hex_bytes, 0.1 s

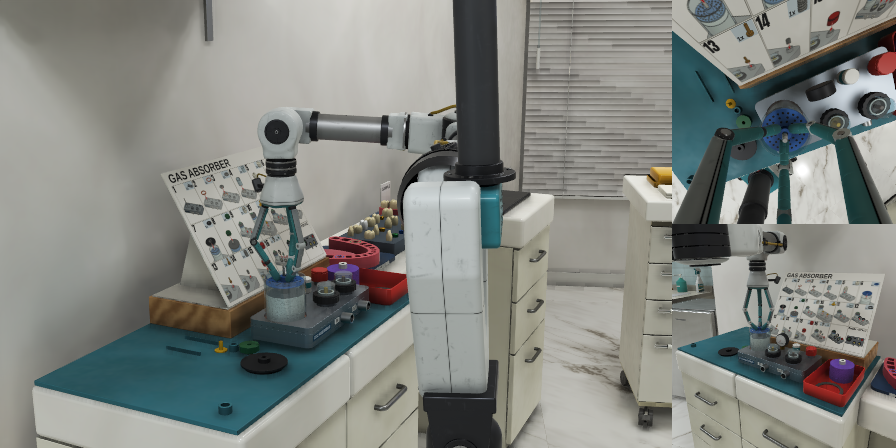R -108 524 1688, 0 100 0, 98 0 18, 14, tips 0 -12 199, 12 8 199, -12 8 199. Base. Camera 665, 0 24 97, 100 1 0

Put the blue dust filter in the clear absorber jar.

800800832800800800FFC800800800800800800800800800800800800
